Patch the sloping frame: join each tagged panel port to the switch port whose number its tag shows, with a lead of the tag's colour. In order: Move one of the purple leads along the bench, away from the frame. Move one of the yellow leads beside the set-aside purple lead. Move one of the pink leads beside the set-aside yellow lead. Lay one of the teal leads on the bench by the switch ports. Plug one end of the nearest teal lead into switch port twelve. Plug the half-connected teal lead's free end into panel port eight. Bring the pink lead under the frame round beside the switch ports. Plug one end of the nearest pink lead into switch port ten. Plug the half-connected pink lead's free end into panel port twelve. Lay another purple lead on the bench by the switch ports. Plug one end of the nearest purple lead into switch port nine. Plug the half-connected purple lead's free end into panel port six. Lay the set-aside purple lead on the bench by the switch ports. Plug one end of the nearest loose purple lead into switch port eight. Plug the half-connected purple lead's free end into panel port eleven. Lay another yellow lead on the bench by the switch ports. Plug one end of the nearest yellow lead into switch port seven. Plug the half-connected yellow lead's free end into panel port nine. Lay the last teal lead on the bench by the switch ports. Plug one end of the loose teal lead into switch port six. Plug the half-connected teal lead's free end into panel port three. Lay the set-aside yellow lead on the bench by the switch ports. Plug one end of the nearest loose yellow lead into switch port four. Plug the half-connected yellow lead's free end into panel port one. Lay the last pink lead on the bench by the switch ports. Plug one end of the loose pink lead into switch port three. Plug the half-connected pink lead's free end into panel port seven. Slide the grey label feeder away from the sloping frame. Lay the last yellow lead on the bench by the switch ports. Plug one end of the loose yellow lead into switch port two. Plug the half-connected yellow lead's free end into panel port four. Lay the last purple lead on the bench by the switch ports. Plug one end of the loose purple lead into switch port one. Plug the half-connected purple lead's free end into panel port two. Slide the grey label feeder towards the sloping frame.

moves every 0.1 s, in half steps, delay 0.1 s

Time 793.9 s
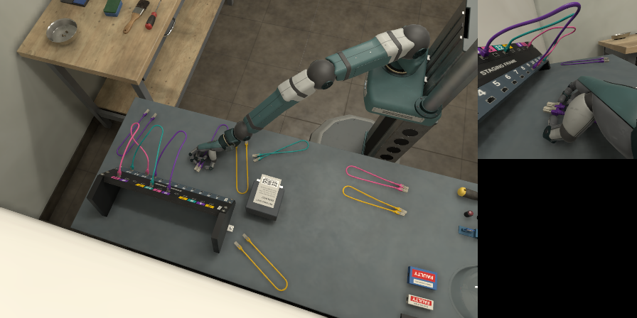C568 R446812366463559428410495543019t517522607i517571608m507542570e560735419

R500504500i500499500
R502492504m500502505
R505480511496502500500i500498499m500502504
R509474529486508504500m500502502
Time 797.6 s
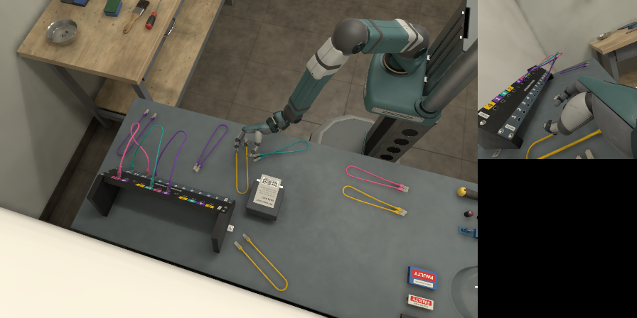C568 R495786371459536416410501544020t515521625i515569626m506543575e573691419

R627456456499482498500t500503499i500494499m500500499
R630458457500480500500t500503500i500497500m500501500
R624470459500480500500t500504499i500495499m500500499
R603518465498482501500t500502500i500501500m500501500
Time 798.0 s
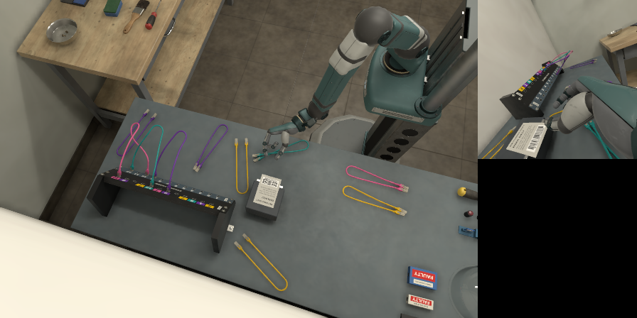C568 R521777364470536412406501533013t515526624i515565625m506543574e585678416

R575568471498486501500
R542598480m500500501
R515594491
R505572497
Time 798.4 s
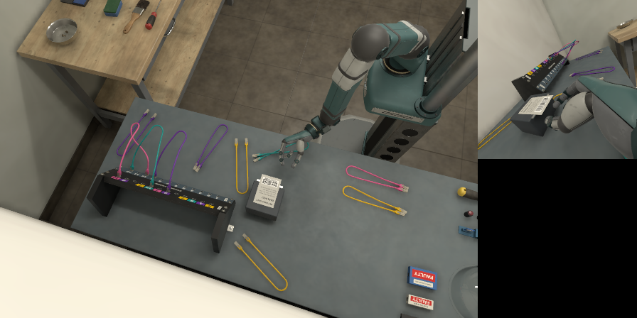C568 R534791359477536410403501526012t515527624i516566625m506544574e584685408

R503550501
R500526500
R500508500
hold
